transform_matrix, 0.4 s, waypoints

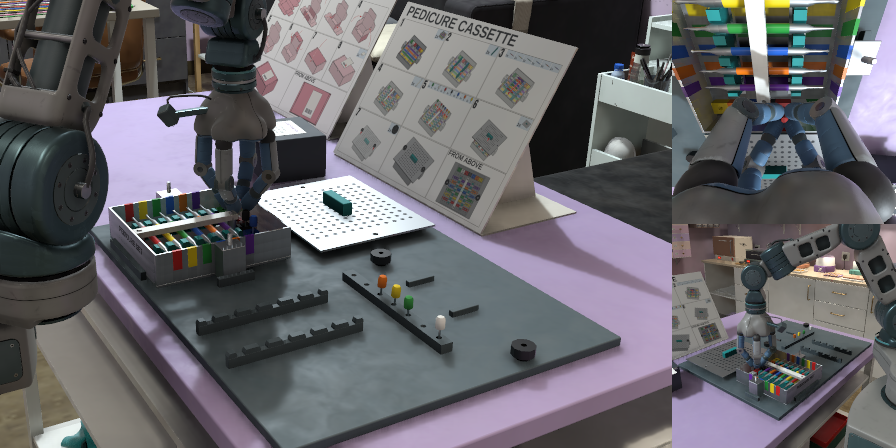R 493 108 64, 1 0 -100, 71 71 1, 8, tips 0 -13 157, 14 0 157, 0 14 158, -14 0 158. Base. Camera -19 -1006 544, 48 79 -39, 86 -51 2
matrix: -0.708 0.706 0.005 0.493 0.706 0.708 0.003 0.108 -0.001 0.006 -1.000 0.064; gripper: 0.008; thumb: 0.000 -0.013 0.157; index: 0.014 0.000 0.157; middle: 0.000 0.014 0.158; ring: -0.014 0.000 0.158
base: 0.000 0.000 0.000

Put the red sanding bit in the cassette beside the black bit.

matrix: -0.708 0.707 0.005 0.493 0.707 0.708 0.003 0.107 -0.001 0.006 -1.000 0.064; gripper: 0.016; thumb: 0.000 -0.017 0.157; index: 0.017 0.000 0.157; middle: 0.000 0.017 0.158; ring: -0.017 0.000 0.157
